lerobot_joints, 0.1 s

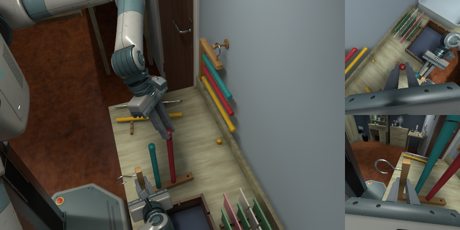R joints 2 43 -19 101 -76 75 -85, 410 -193 113, -9 89 -45, 99 10 0, 19. L joints 97 2 -100 106 -107 69 -113, 527 -176 329, 28 -25 -93, -68 -74 0, 21. Torso joints 855. Base. Camera 428 -739 1029, 14 66 -74, 96 -27 -6
{"right_j1.pos": 1.8, "right_j2.pos": 43.3, "right_j3.pos": -19.2, "right_j4.pos": 101.3, "right_j5.pos": -75.7, "right_j6.pos": 74.6, "right_j7.pos": -85.5, "right_grip.pos": 15, "left_j1.pos": 96.8, "left_j2.pos": 1.7, "left_j3.pos": -100.2, "left_j4.pos": 106.4, "left_j5.pos": -107.3, "left_j6.pos": 68.9, "left_j7.pos": -112.9, "left_grip.pos": 16, "t1.pos": 854.5, "forward.pos": 0.0, "left.pos": 0.0, "turn_left.pos": 0.0}

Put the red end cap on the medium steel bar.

{"right_j1.pos": 1.8, "right_j2.pos": 43.2, "right_j3.pos": -19.2, "right_j4.pos": 101.3, "right_j5.pos": -75.8, "right_j6.pos": 74.5, "right_j7.pos": -85.5, "right_grip.pos": 0, "left_j1.pos": 96.1, "left_j2.pos": 1.6, "left_j3.pos": -100.7, "left_j4.pos": 106.2, "left_j5.pos": -108.1, "left_j6.pos": 68.6, "left_j7.pos": -112.7, "left_grip.pos": 0, "t1.pos": 854.4, "forward.pos": -0.1, "left.pos": -0.1, "turn_left.pos": 0.0}
